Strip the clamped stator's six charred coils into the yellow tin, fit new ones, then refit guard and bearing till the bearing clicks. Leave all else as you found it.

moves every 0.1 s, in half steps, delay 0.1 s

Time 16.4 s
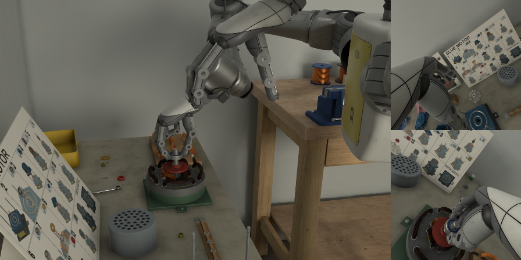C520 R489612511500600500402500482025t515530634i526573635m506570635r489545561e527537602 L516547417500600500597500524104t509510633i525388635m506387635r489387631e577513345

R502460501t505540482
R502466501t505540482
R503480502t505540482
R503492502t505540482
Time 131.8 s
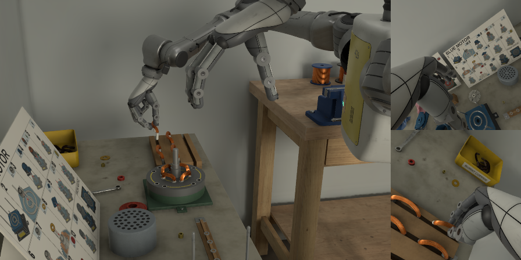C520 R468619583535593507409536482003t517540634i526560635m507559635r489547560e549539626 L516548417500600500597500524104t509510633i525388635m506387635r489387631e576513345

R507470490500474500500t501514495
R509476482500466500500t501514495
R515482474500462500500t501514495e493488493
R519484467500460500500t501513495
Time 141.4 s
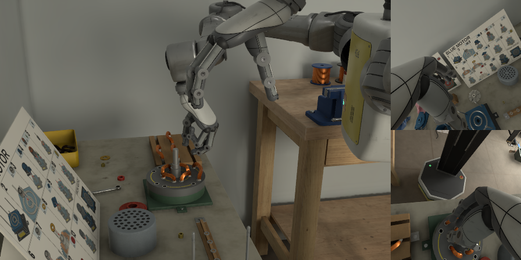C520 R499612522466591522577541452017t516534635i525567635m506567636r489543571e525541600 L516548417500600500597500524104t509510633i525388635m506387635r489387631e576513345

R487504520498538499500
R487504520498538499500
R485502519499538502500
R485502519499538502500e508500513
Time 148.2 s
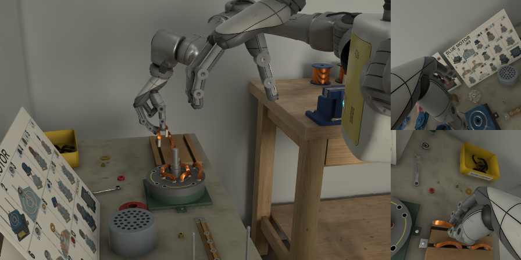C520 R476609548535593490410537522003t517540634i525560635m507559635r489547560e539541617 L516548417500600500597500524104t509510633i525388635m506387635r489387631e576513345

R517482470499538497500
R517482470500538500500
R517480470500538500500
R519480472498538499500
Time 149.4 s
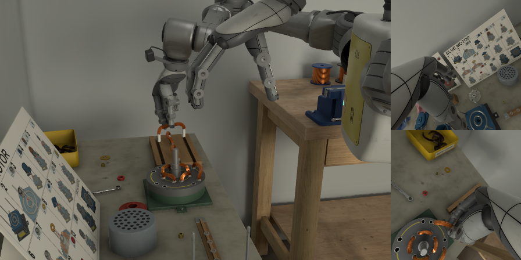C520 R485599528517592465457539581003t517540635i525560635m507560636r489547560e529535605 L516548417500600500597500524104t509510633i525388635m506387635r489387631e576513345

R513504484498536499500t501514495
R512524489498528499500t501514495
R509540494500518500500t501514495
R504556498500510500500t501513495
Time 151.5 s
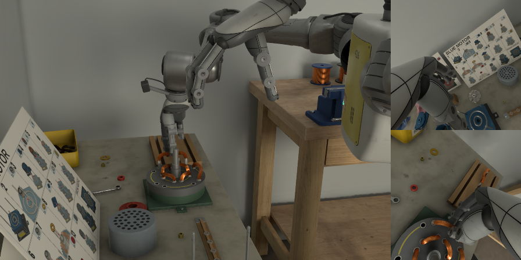C520 R486619527509591461480540589003t517540634i525560635m506559636r489547560e526548602 L516548417500600500597500524104t509510633i525388635m506387635r489387631e576513345

R503500502t501513495
Rt501513495
Rt501513496
R502500501t500513496
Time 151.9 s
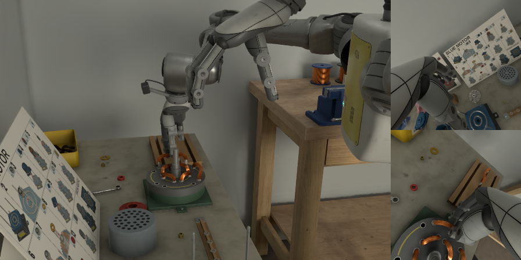C520 R486619527508591461480540589003t517540634i525560635m506559636r489547560e526548602 L516548417500600500597500524104t509510633i525388635m506387635r489387631e576513345

R502506501t500513496
R503512502t500513496
R503514502t500513496
R502510501t500510497i499495498m500496498
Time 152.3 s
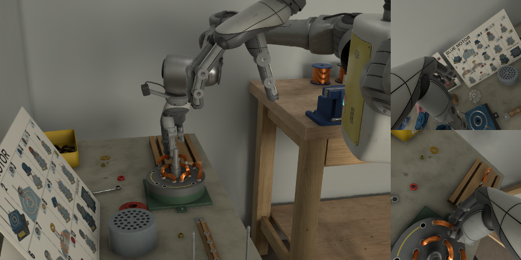C520 R486621527509592461480540589003t517540634i525560635m506559636r489547560e526549602 L516548417500600500597500524104t509510633i525388635m506387635r489387631e576513345

R502506501t500503499i500498499m500499499
Rt500499500i500501500m500501500
R503500499
Ri500501500m500501500
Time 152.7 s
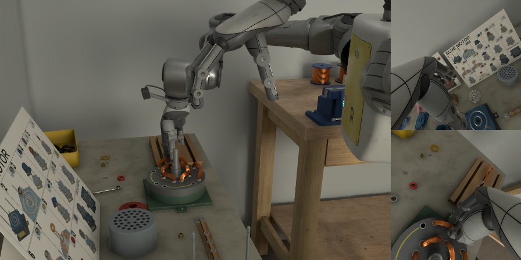C520 R486623527508591461480540589005t517539635i526561635m507560636r489547560e526550602 L516548417500600500597500524104t509510633i525388635m506387635r489387631e576513345

Rt500499500i500501500m500501500
Rt500497500i500503500m500503500
Rt499494500i500506500m500507500r500499503
Rt499496500i500505500r500497506
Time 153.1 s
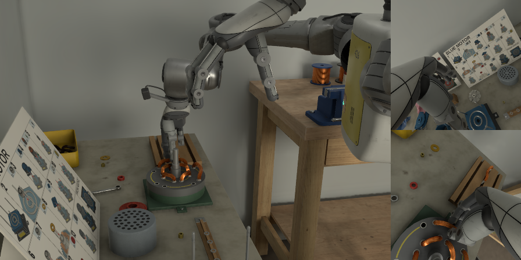C520 R486623527508591461480540589009t516537635i525563635m507562636r489547560e526550601 L516548417500600500597500524104t509510633i525388635m506387635r489387631e576513345

Rr500497507
Rr500498507
R503490502
R503470502r500500503e498474499
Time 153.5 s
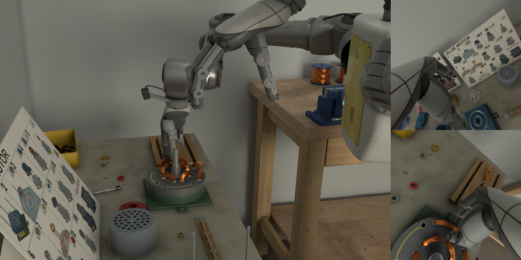C520 R486623527508591461480540589018t516533635i525568635m507568636r489544568e526550602 L516548417500600500597500524104t509510633i525388635m506387635r489387631e576513345

R501452506500494500500t500501500i500499500m500498500
R500442512501486498500r500500501
R498452521501478498500m500499499
R495472530502470501500
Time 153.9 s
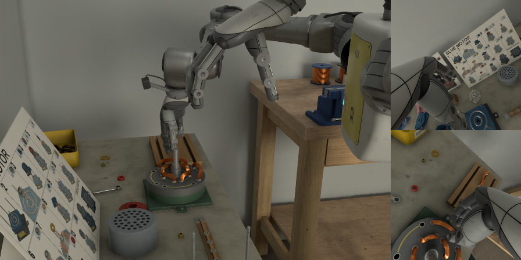C520 R486615528511592461476540588017t516534635i525567635m507567636r489544571e527544603 L516548417500600500597500524104t509510633i525388635m506387635r489387631e576513345

R494490542502464501500
R494502549500462500500
R494506553500462500500
R494508553502462501500
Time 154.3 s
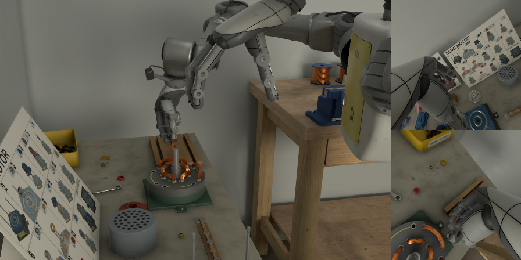C520 R485611536520592466455539580016t516534635i525567635m507567635r489543571e531541609 L516548417500600500597500524104t509510633i525388635m506387635r489387631e576513345

R494508553501464503500
R494508553501464503500
R494508553499462502500
R494508553499462502500
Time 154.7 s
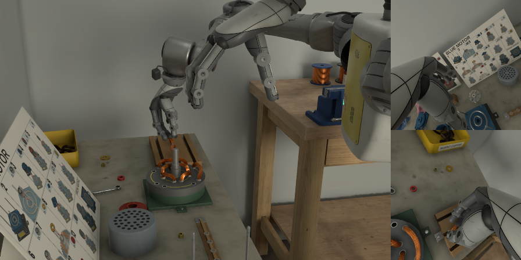C520 R483614547528592473435539565016t516534635i525567635m507567635r489543571e538542617 L516548417500600500597500524104t509510633i525388635m506387635r489387631e576513345

R494508553502462501500
R495508552502464501500
R495508552501464503500e528492523
R495508552501462503500e528492523
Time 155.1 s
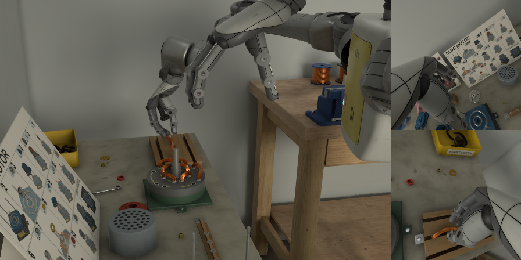C520 R482616558534592482419538545016t516534635i525567635m507567635r489543571e545542623 L516548417500600500597500524104t509510633i525388635m506387635r489387631e576513345

R495506552499462502500
R495506552499464502500
R495510554501464503500
R495508552501462503500
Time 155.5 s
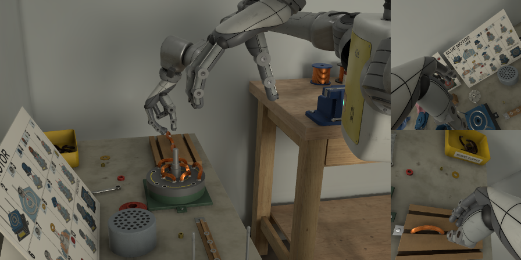C520 R481617569537593491410538521016t516534635i525567635m507567635r489543571e551541628 L516548417500600500597500524104t509510633i525388635m506387635r489387631e576513345

R495508552499462502500
R495510554499462502500
R495514547499466502500
R499514528502472501500
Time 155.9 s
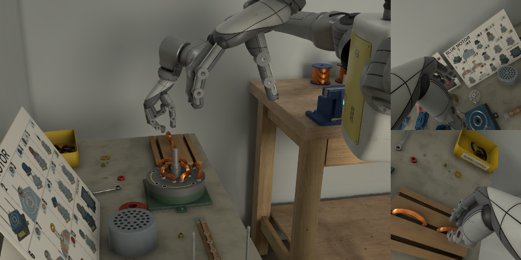C520 R480620581537593501407537495016t516534635i525567635m507567635r489543571e556541631 L516548417500600500597500524104t509510633i525388635m506387635r489387631e576513345

R501512510502480501500
hold
hold
hold
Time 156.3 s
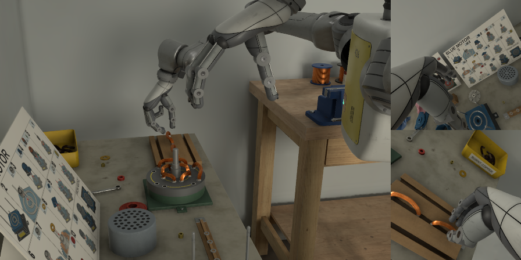C520 R479623585535593507409536481016t516534635i525567635m507567635r489543571e557542632 L516548417500600500597500524104t509510633i525388635m506387635r489387631e576513345

R502512501
R499524502
R499530502
R500524500499500502500t500503500i500498500m500499500
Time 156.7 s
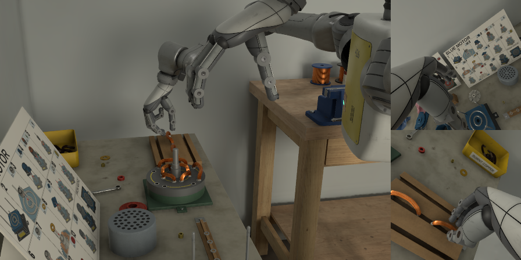C520 R479625585535593507409536482016t516534635i525567635m507567635r489543571e557544632 L516548417500600500597500524104t509510633i525388635m506387635r489387631e576513345

R503516499t501506500i500495500m500496500
Rt501506500i500495500
R503500499500500500500t501506500i500495500m500496500
Rt500500499i500495500m500496500
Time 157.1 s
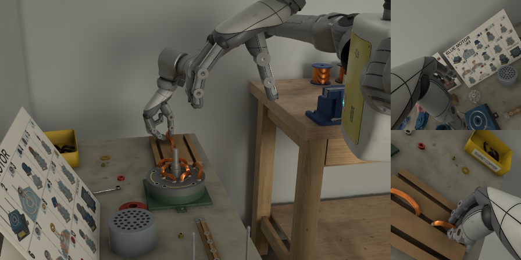C520 R479629585535593507408536481009t517539635i526563636m507564635r489543571e557546632 L516548417500600500597500524104t509510633i525388635m506387635r489387631e576513345

Ri500498500m500496500
Rt500500499i500500499m500495500
R502498501m500495500
R502496501t500505499i499496499m500499499
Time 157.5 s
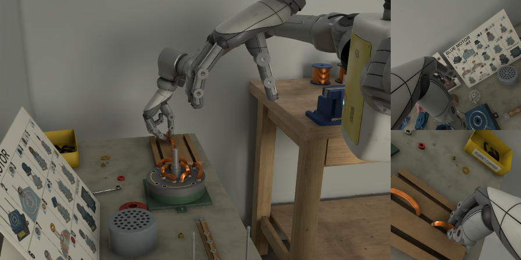C520 R479629585535593507409536481006t516537634i526560636m507560635r489543571e557546632 L516548417500600500597500524104t509510633i525388635m506387635r489387631e576513345

R502486501t501510497i499494499m500498498r500500498
R502476501t501514495i499492498m500496496r500500497
R503466499t501514496r500500497
R503460499t501513496m499495497r500500497e499474497
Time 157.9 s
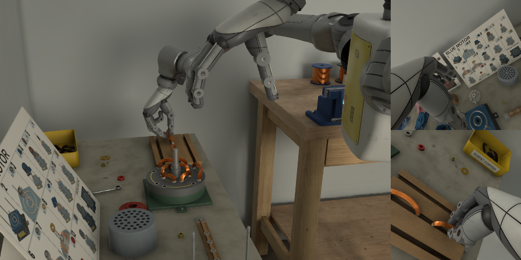C520 R479627585535593507408536482004t517539634i526559635m507559635r489544569e557545632 L516548417500600500597500524104t509510633i525388635m506387635r489387631e576513345

R503462499t501512496m499495498r500500497 Le493500503
R500468500t501512496r500500497e498486499
R500478500t501512496r500501497
Rt501512496r500501497
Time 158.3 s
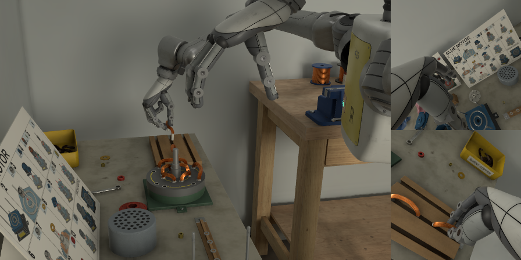C520 R478619585535593507408535482003t517539634i526559635m507559635r489544565e558540632 L515547417500600500597500524104t509510633i525388635m506387635r489387631e576513345

Rt501512496r500501497
Rt501512496
R501496498t501512496r500501498
R503482495500494500500t501512496i498493497
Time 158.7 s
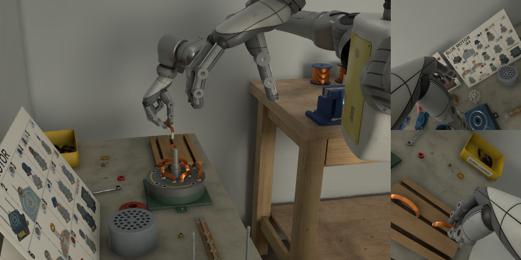C520 R479619585535593507409536481003t517539634i526559635m507559635r489545562e558540632 L516548417500600500597500524104t509510633i525388635m506387635r489387631e576513345

R505466489500486500500t501512496r500502499
R508460462500474500500t501512496
R512464434500466500500t501512496
R516468417498462499500t501512496
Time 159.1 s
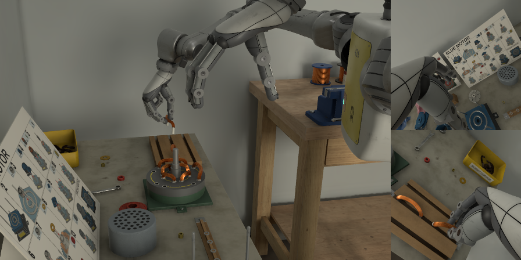C520 R479614582534593510411536472003t517539634i526559635m507559635r489547560e557538632 L516547417500600500597500524104t509510633i525388635m506387635r489387631e576513345

R516472417499462497500t501512496
R517474416499460497500t501512496e460488469
R516474417500460500500t501512496e460486466
R516474417500462500500t501512496i498493498
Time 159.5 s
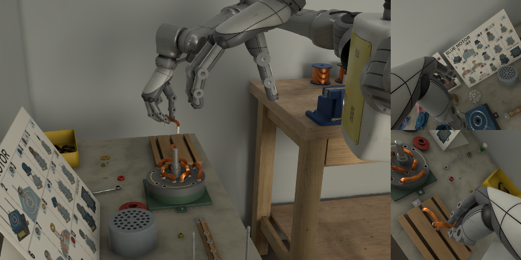C520 R482608565531593520422537449003t517539634i526559635m507559635r489547560e550536627 L516548417500600500597500524104t509510633i525388635m506387635r489387631e576513345

R516476417498462499500t501512496
R516476417498462499500t501512496
R518474418498462499500t501512496i498492497
R518474418498462499500t501512496
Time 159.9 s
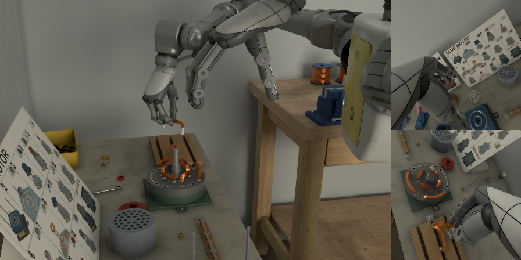C520 R484603547524593527440536429003t517539634i526559636m506559635r489547560e542534619 L516548417500600500597500524104t509510633i525388635m506387635r489387631e576513345

R518476418500462500500t501512496e454490446
R519478417500460500500t501512496m500496499e457486445
R518484418499460497500t500510497i499493498m500497499
R519488417499462497500t500508498i499494498m500498499
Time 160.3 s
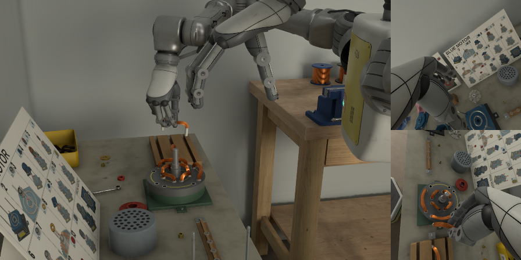C520 R487598530516593533463537415003t517539634i526559635m507559635r489547560e533532609 L516548417500600500597500524104t509510633i525388635m506387635r489387631e576513345

R517494416500462500500t500510497m500497498
R517496416500462500500t501512496i498493497m500496498
R518498418498462499500t501511497i498494498m500497499
R519502424498462499500t501512496
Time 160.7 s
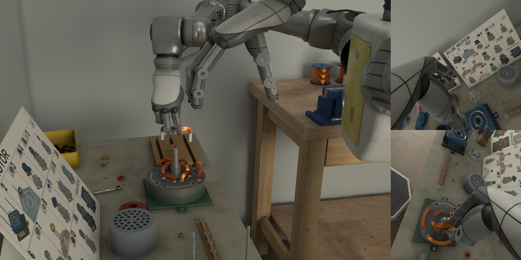C520 R489597512507593537489538408004t517539634i526558635m507559635r489547560e524532596 L515548417500600500597500524104t509510633i525388635m506387635r489387631e576513345

R518510433500462500500t501513496i498493497m499496498
R512530456500472500500t501513496
R507550476499484502500t501512496e487528472
R504564493497492501500t501512496
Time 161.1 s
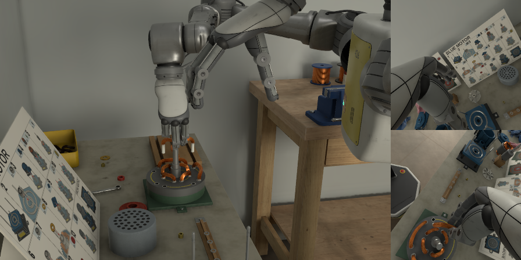C520 R492600498498593538512538408004t517539634i525558635m506559635r489547560e518536583 L516548417500600500597500524104t509510633i525388635m506387635r489387631e576513345

R504564501t500512496
R502554504t500512496m500496499
R502538501t500511496m500497499
R504520501t500510497i499494498
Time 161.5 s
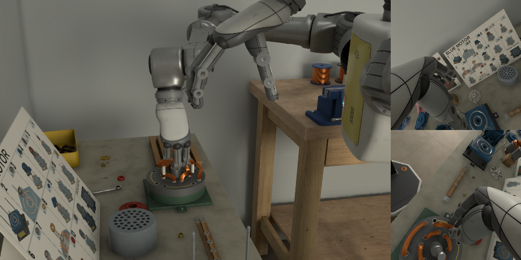C520 R492613497497593537516537408004t517539634i525558635m506559635r489547560e517543582 L515548417500600500597500524104t509510633i525388635m506387635r489387631e576513345

Rt500508497m500498499
Rt500509497
R501498503t500509498
Rt500509498
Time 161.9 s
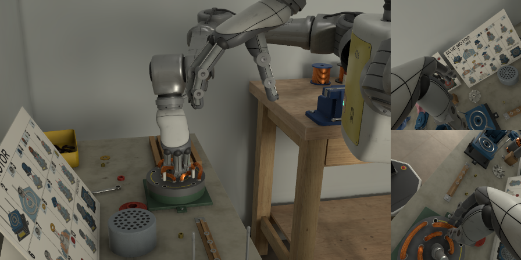C520 R492616497496593537516537408004t517539634i526558635m507559635r489547560e517545582 L516548417500600500597500524104t509510633i525388635m506387635r489387631e576513345

R503502495503502502500t500509497
R505504489504502505500t500509497
R506506487504502505500t500509497
R505506489502502504500t500509497
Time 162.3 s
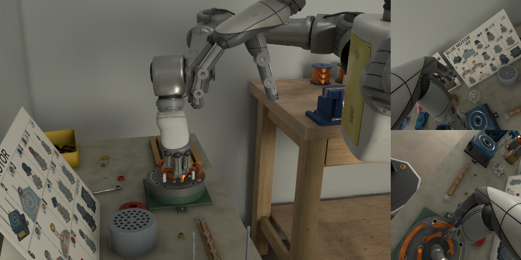C520 R492616496495592538514539409004t517539634i526558635m507560635r489547560e516545580 L516548417500600500597500524104t509510633i525388635m506387635r489387631e576513345

R503508495t500509497
R503508499t500509497
R503508502t500509498
R502508501t500509498
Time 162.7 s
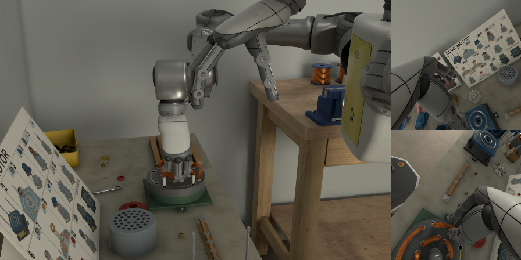C520 R492618494494592539513540409004t517539634i526558635m507560635r489547560e515546579 L516548417500600500597500524104t509510633i525388635m506387635r489387631e576513345

Rt500509497
Rt500509497
Rt500509497
Rt500509497
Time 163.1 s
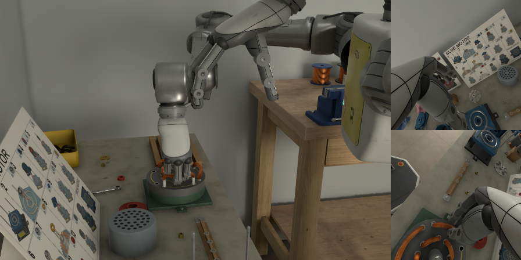C520 R492620494494592539513540409004t517539634i526558635m507560635r489547560e515547579 L516548417500600500597500524104t509510633i525388635m506387635r489387631e576513345

Rt500509497
Rt500509497
R503502502t499509498
R503508502t499509498
R502514501t499509497
R502514501t499509497
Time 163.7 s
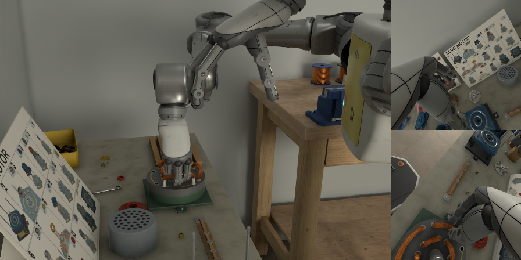C520 R492620494494592539513540409004t517539635i526558635m507560635r489547560e516547579 L516548417500600500597500524104t509510633i525388635m506387635r489387631e576513345

R503510502t500504499i499497499m500499500
R503504502t500500501i500499500m500499500
Rt500499500i500501500m500501500
hold
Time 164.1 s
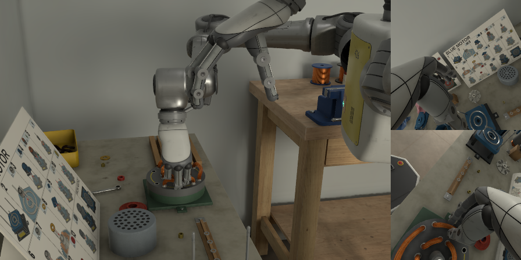C520 R492623494494592539513540409006t516537635i526559636m507560636r489547560e515549578 L516548417500600500597500524104t509510633i525388635m506387635r489387631e576513345

Rt500500499i500501500m500502500
Rt500499500i500502500m500502500
Rt499496500i500505500m500505500
Rt499495500i500507500m500506500r500498505
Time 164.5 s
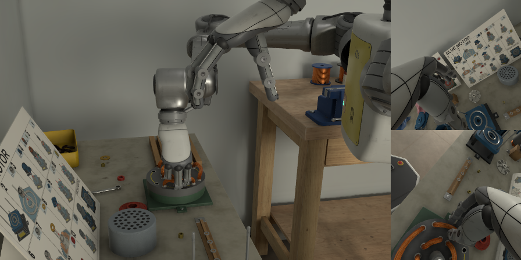C520 R492623494494592539513540409008t516537635i526560636m507562635r489547560e515549578 L516548417500600500597500524104t509510633i525388635m506387635r489387631e576513345

Rt500497500
Rr500499506
R502492501t500501500r500499506
R502472501
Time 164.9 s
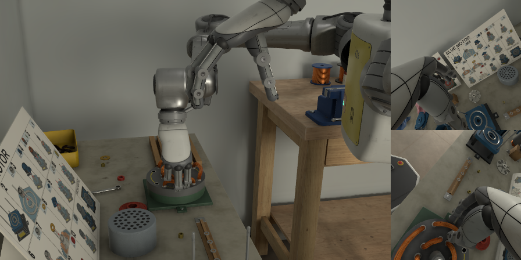C520 R492623494494592539513540409019t516533635i526567636m507567635r489545566e515549578 L516548417500600500597500524104t509510633i525388635m506387635r489387631e576513345

R502450504500504500500t500502500i500499500m500499500r500499503
R502432508500512500500r500499502e503454509
R499430516500520500500
R497440527500528500500
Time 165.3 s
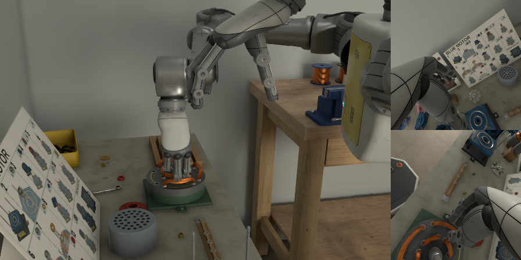C520 R492614495495592539509540409016t516534635i526567636m507567635r489544571e516543580 L515548417500600500597500524104t509510633i525388635m506387635r489387631e576513345

R494458539500536500500
R493472551498538499500
R492484559498538499500
R492492564498538499500
